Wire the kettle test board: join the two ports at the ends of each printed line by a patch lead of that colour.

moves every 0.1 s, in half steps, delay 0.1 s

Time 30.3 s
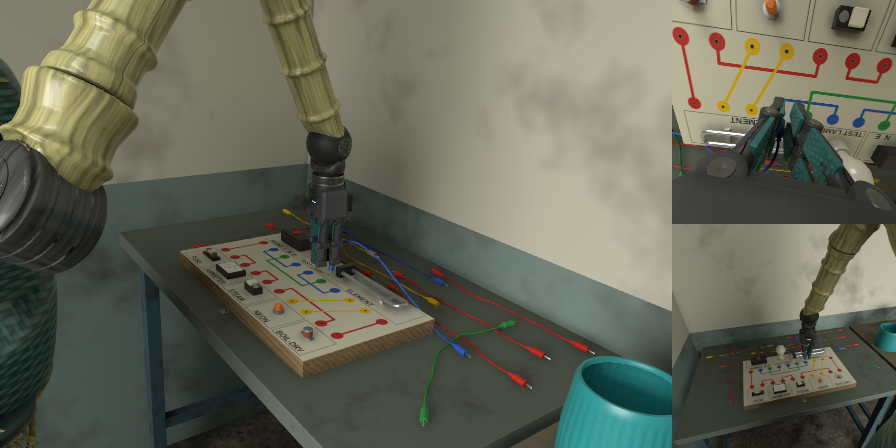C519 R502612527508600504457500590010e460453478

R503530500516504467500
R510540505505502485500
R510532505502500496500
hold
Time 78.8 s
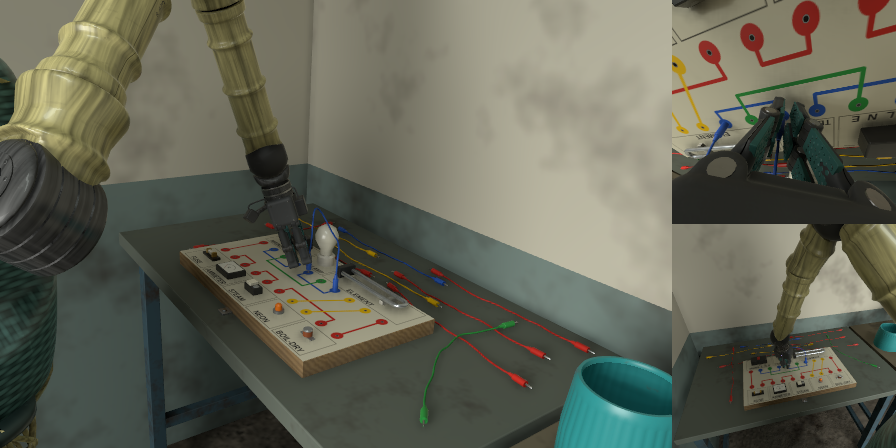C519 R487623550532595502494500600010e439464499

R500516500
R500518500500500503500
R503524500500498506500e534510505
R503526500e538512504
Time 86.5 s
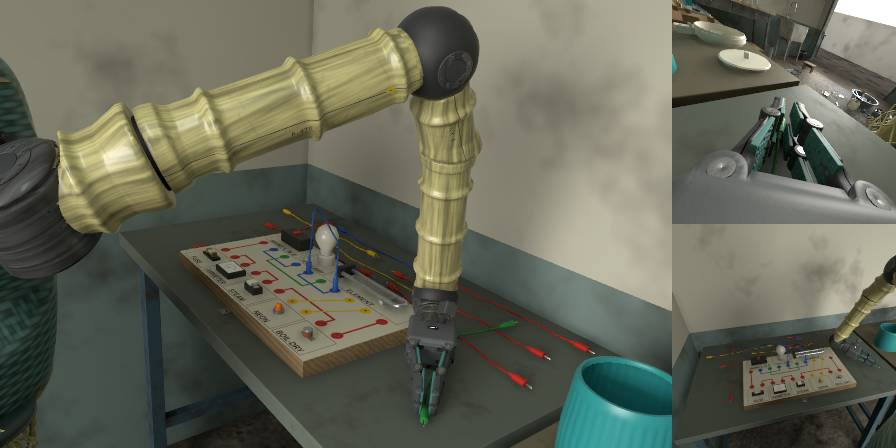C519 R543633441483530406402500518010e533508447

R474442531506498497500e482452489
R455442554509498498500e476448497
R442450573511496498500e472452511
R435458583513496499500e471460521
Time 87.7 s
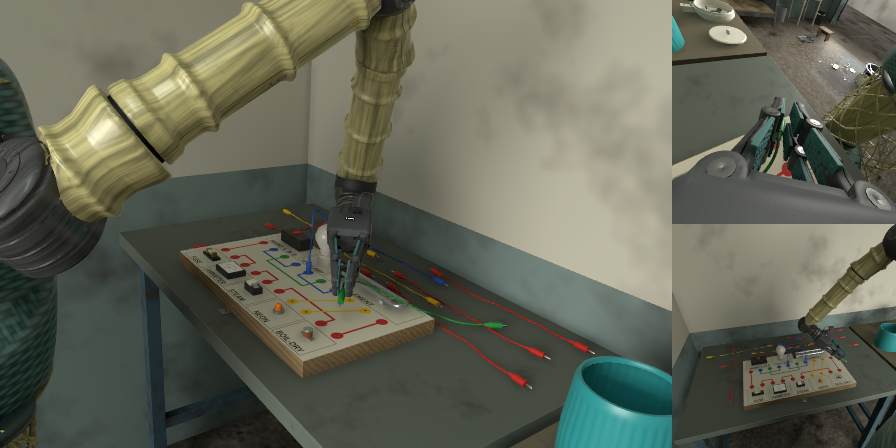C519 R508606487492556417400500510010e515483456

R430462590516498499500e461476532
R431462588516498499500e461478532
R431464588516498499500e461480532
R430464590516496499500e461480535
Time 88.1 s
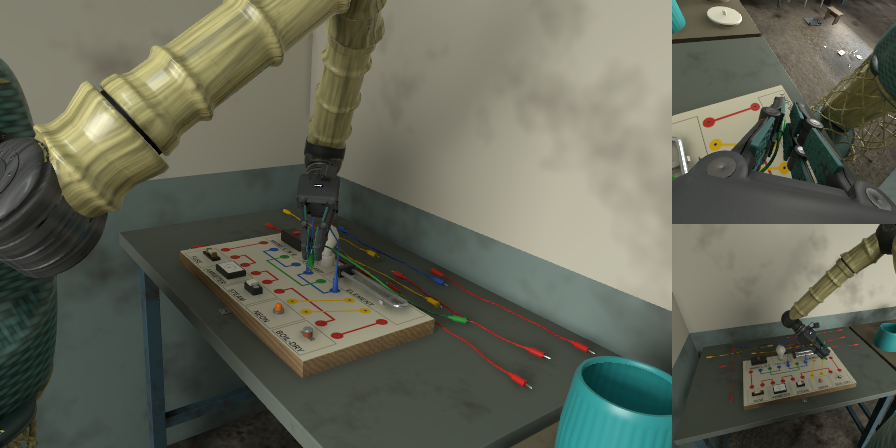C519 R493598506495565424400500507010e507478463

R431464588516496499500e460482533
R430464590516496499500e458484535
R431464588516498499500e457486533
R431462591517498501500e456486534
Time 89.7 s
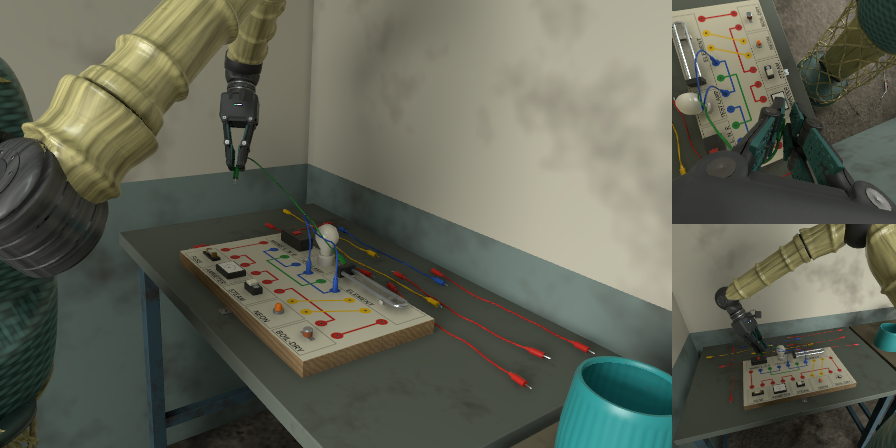C519 R450574563501587450400500498010e477471488

R472484538507498499500
R445468576514496501500
R428462594516496499500e445506541
R427464592516496499500e447510540
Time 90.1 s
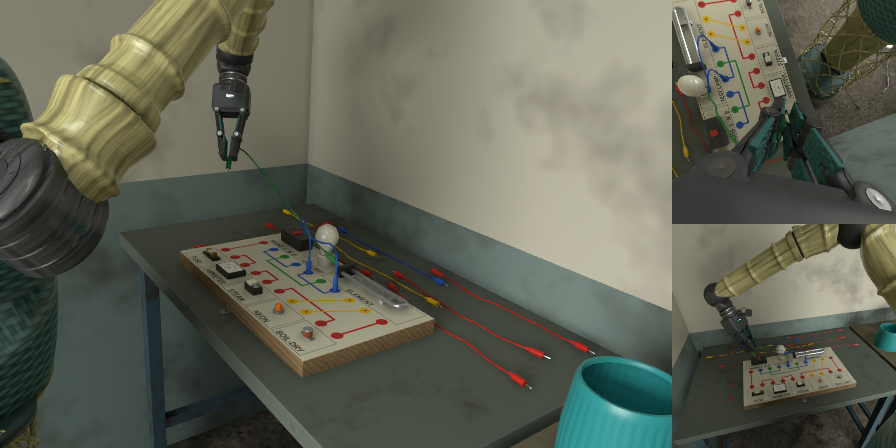C519 R442570574502590455400500496010e472471492

R433464587517496501500e446510538
R433462587518496502500e444512537
R430462590517496501500e443514538
R428464591517496501500e441518539
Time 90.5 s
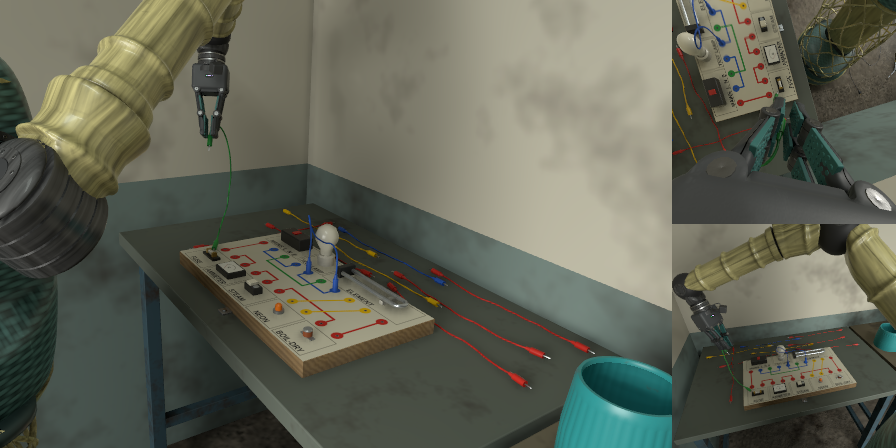C519 R428562593503594466400500493010e460473500

R438474590524494503500e450516531
R454488581532492503500e471508515
R505520533532492503500
R554552479528492504500
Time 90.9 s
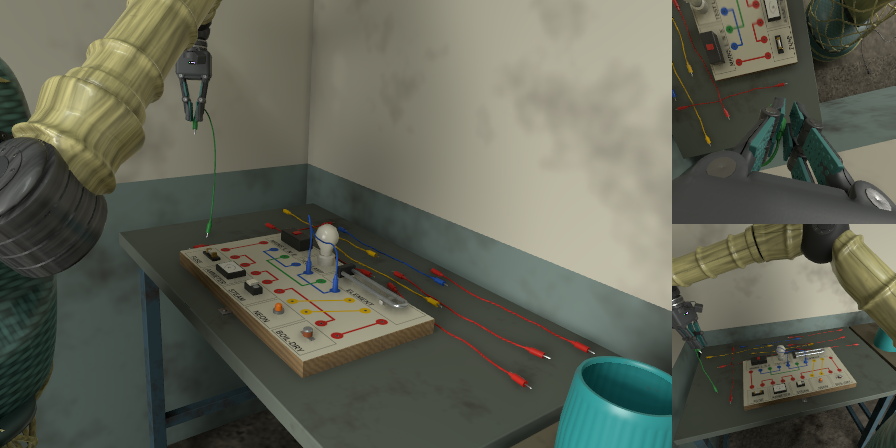C519 R417558610503599483401501488010e450477508

R581564446524494506500
R584564438520496504500
R575564440515496502500e585486440
R574564442514496504500
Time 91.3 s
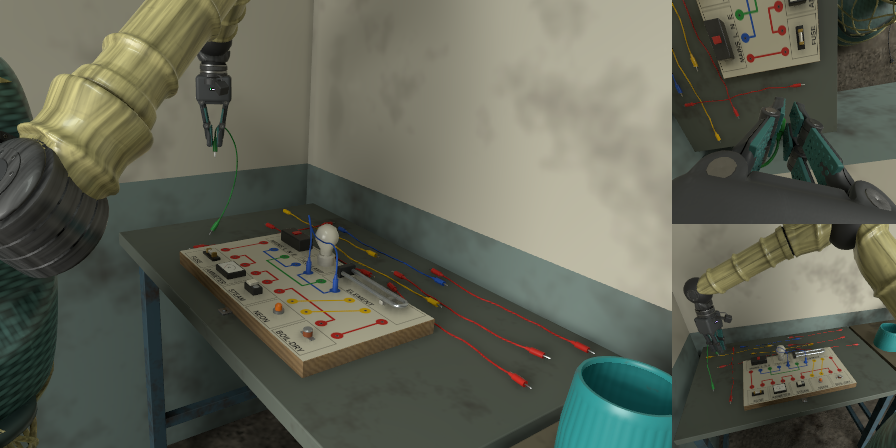C519 R433572600501600500401501484010e465470495

R578564441514496504500
R581562438515496502500
R577560439515496502500e570502443
R575562440514496504500
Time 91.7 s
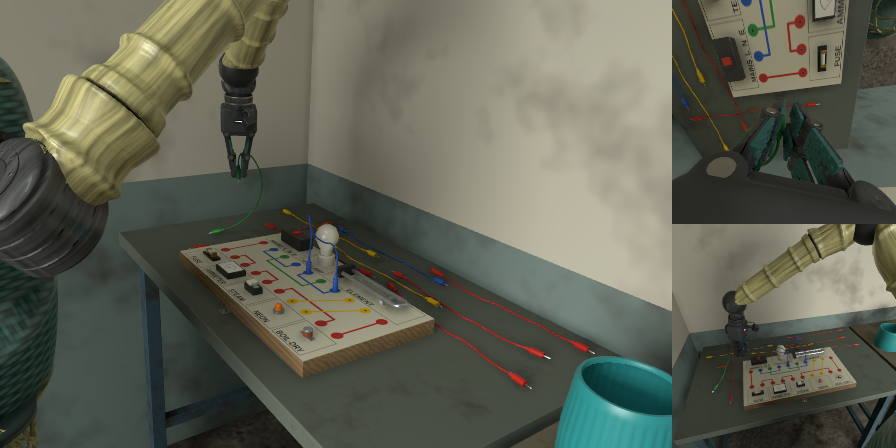C519 R449586587498599511402500481010e481469483

R578564441514496504500
R578564441514496504500
R575562440515496502500e561516445
R574564442514496501500e559522449
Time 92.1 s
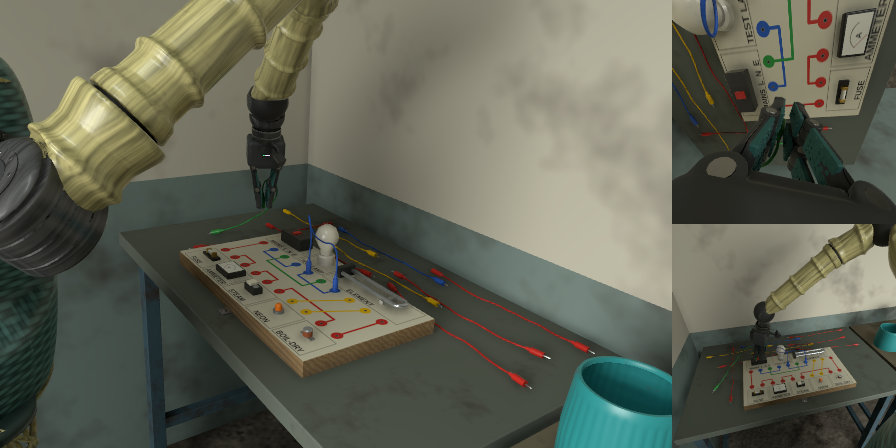C519 R466599574495597522402500478010e496471471

R566566451513496502500e549524464
R551566467510498502500e533526483
R526560487504498502500e514524509
R510550502e500520527
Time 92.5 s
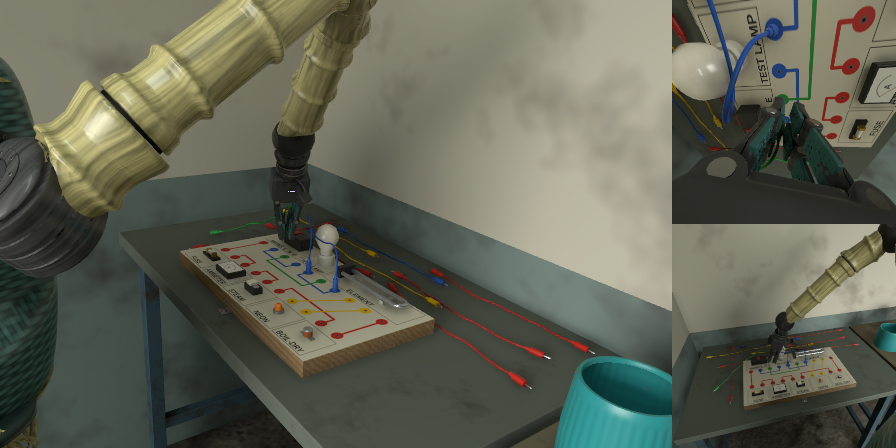C519 R479614565493595530403500476010e507477463

R501528507e494510524
R498510504501500499500e495502510
R499498499
hold
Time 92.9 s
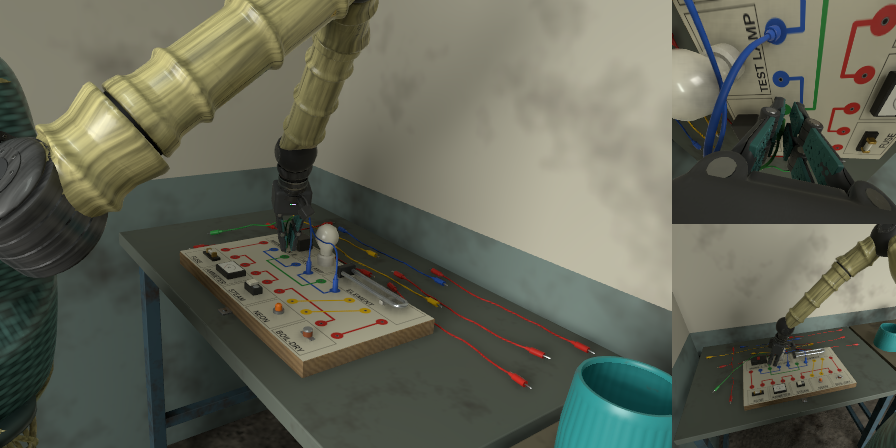C519 R479619566493595531403500475010e506479467

hold
hold
hold
R499506501
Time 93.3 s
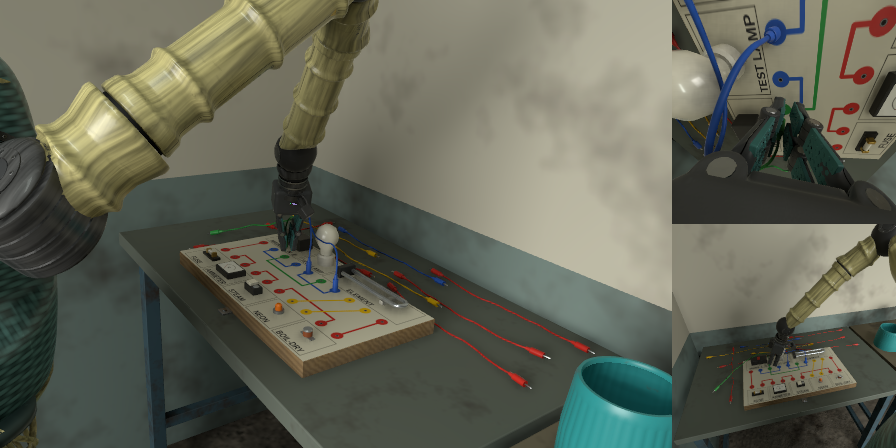C519 R479619566493595531403500475010e506479466

R497512500
R497514500
R499512501
R500512500
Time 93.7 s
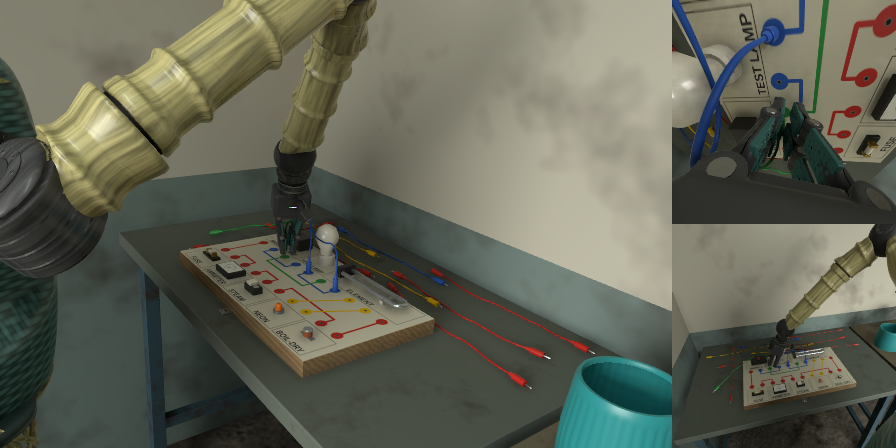C519 R479621566493595531403501475010e506480468

R500512500
hold
R499504499
hold
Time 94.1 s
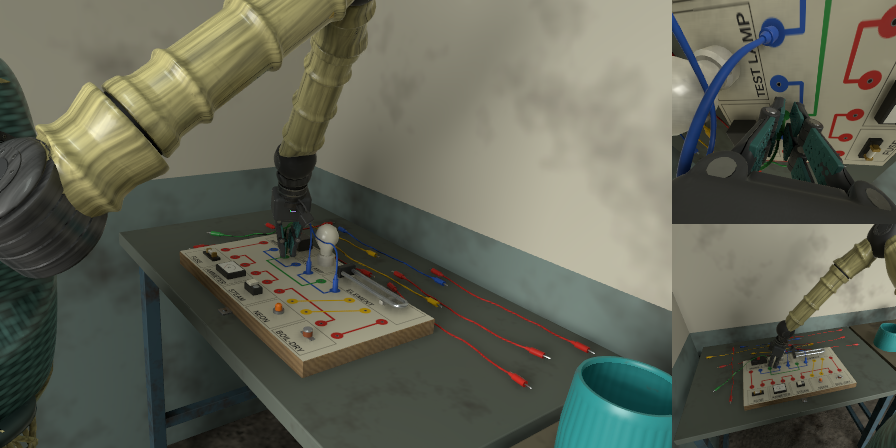C519 R479623566493595531403500475010e506480469

hold
hold
R500508500
R499512501497500500500
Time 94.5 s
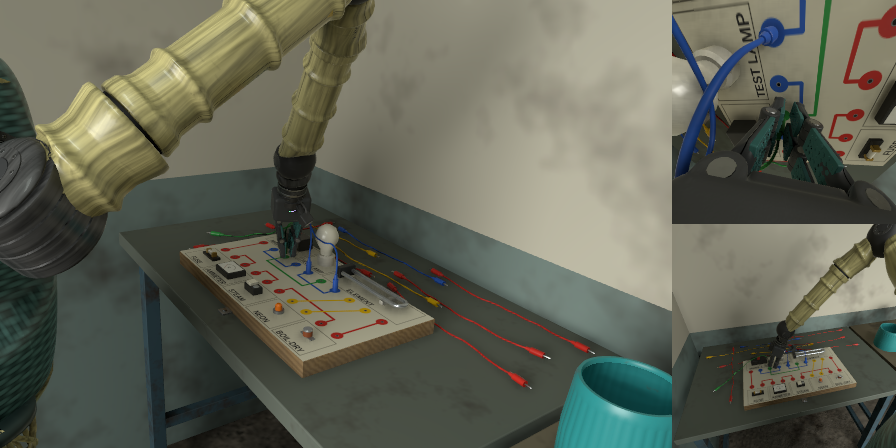C519 R479623566493595531403501475010e505480469

R499516501
R499518501497502500500
R499522501496502498500
R500524500494500500500
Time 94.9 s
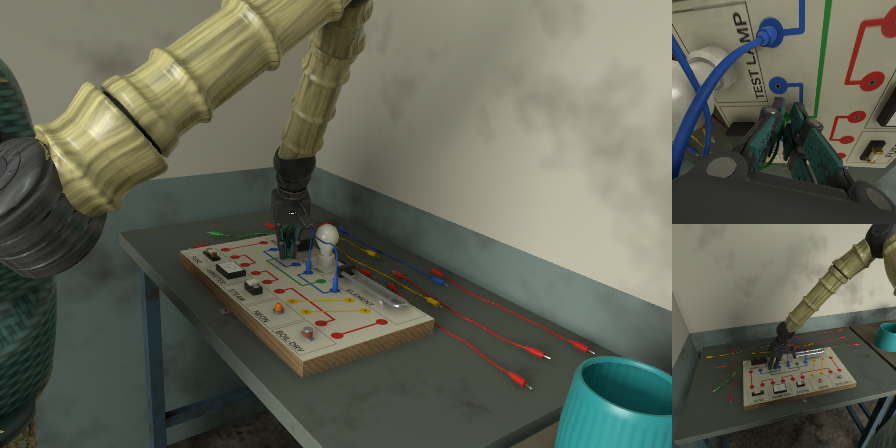C519 R479624566493595531403501476010e505481471

R500522500
R500518500
R500512500
R500506500497500500500
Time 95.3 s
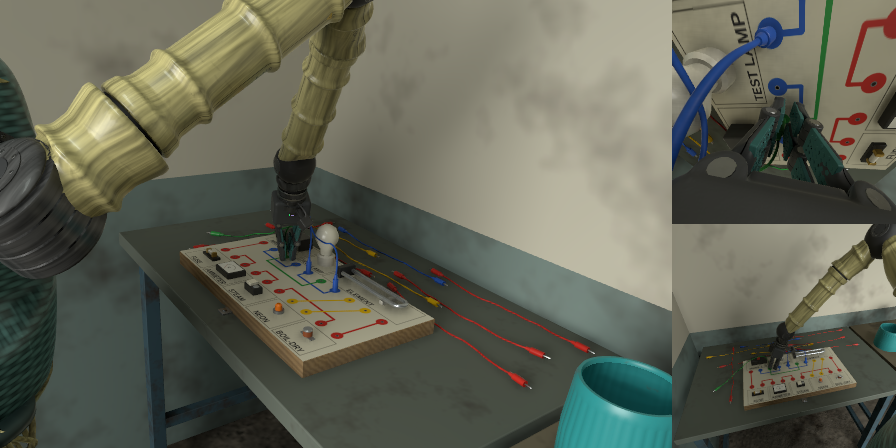C519 R479625566493595531403500476010e505481471

R500502500
R500500500500500500514
hold
hold
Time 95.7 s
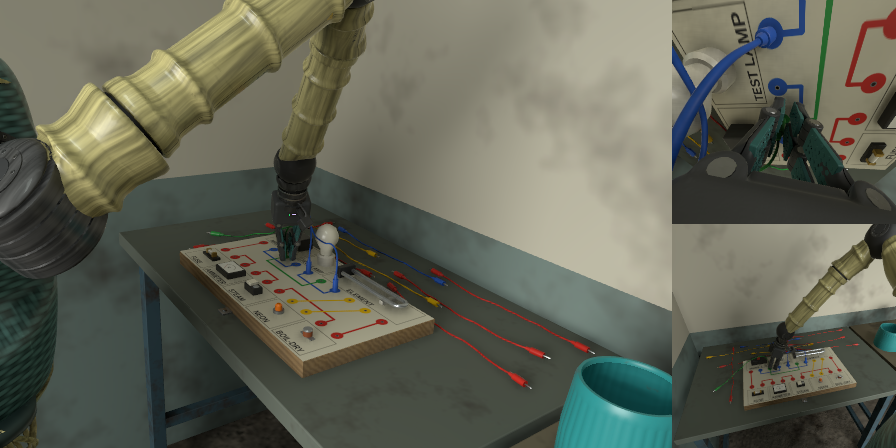C519 R479625566492595531403500475010e505481471

hold
hold
hold
hold
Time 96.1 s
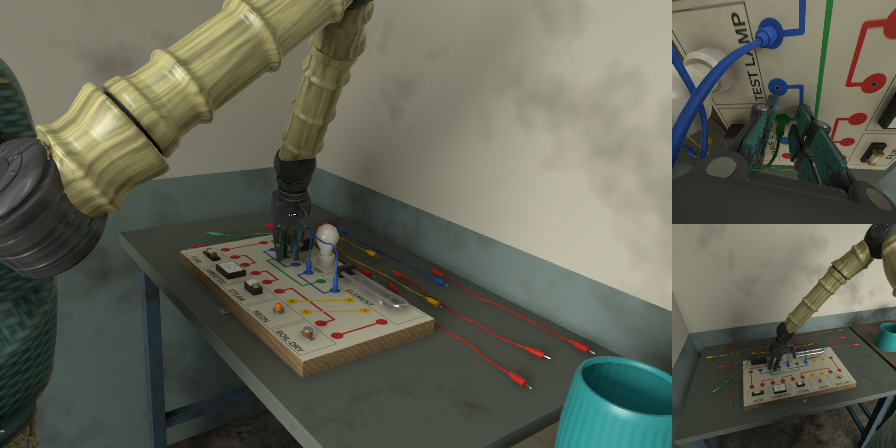C519 R479625566493595531403500476024e505481471

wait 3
R500478492493500498500e509496484
R505454482486500496500e513488470
R507430472478500493500e506478462
R506420468472500493500
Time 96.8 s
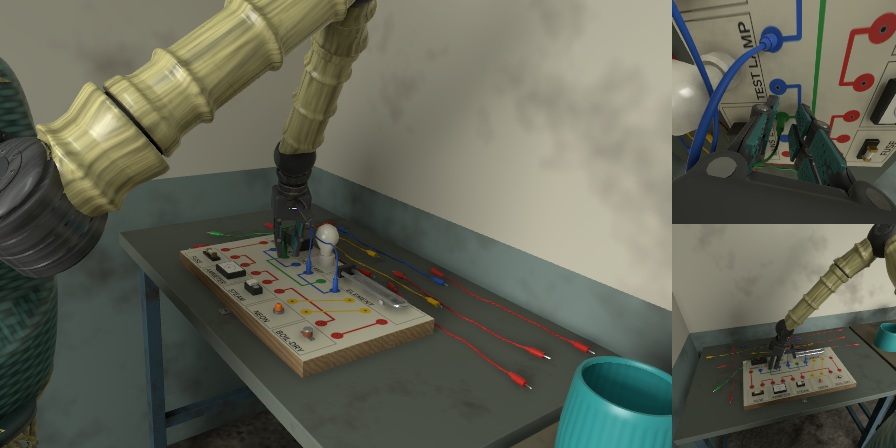C519 R480620564494596526403500476024e506480468

R506412468469500493500
R508412466469500493500
R507420469472500493500e482470483
R506438476478500493500
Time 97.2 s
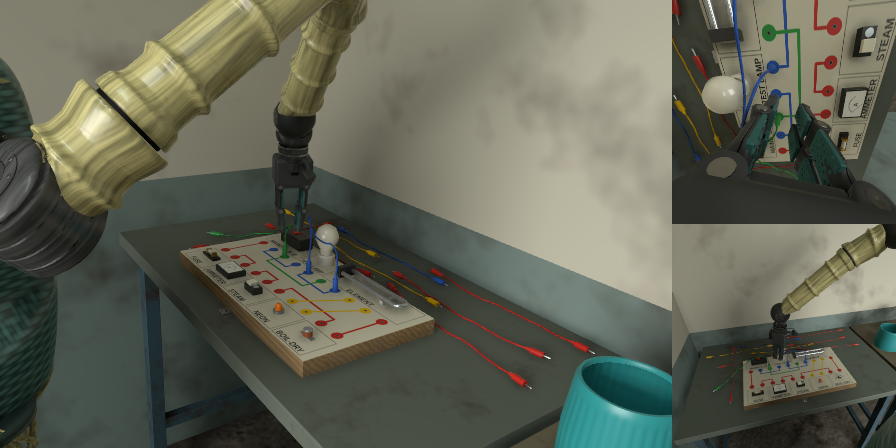C519 R481603557499600506403500476024e504472461

R503466489486500496500
R500488497
hold
hold
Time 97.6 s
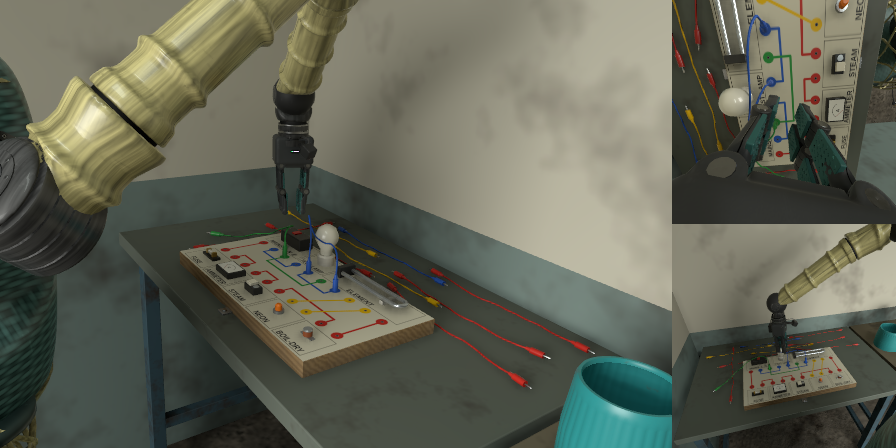C519 R482594554502600495403501476024e502469459

R502482493494500500500
R504464486489500497500
R502458485486500496500
R502464487487500498500
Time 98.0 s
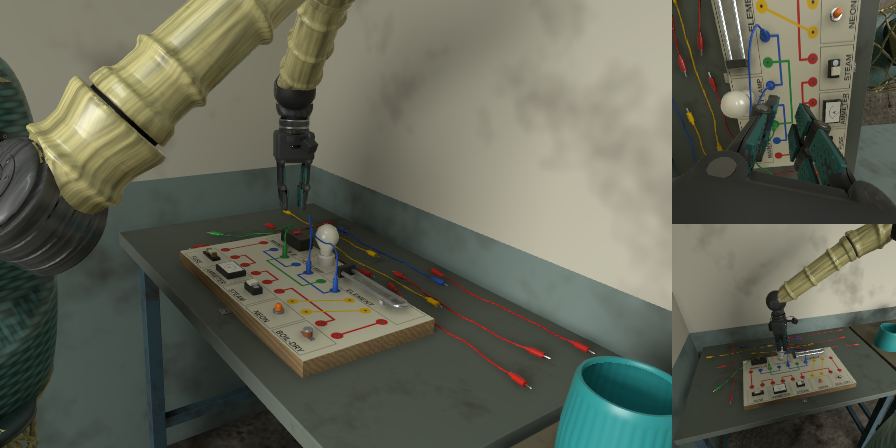C519 R483591552502600492403500476024e500467458

R502478493493500498500
hold
hold
hold
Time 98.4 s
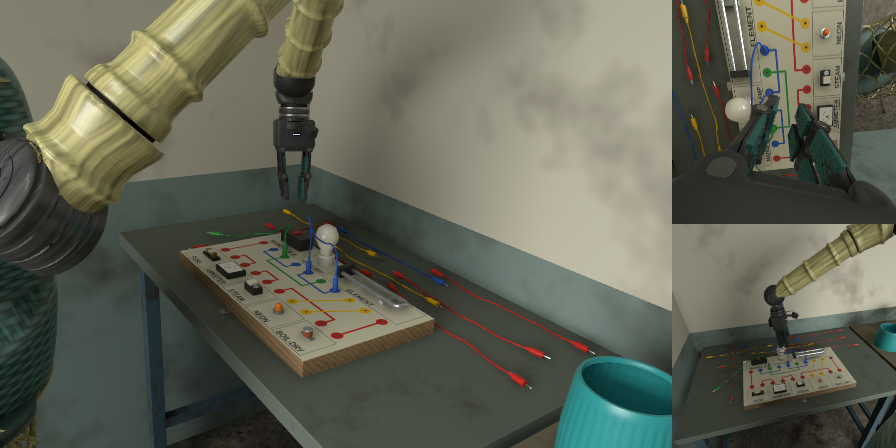C519 R483585550504599486403500476024e498465458

B500500499
R500500500 B500500489
B500500472
R502500496 B500500459
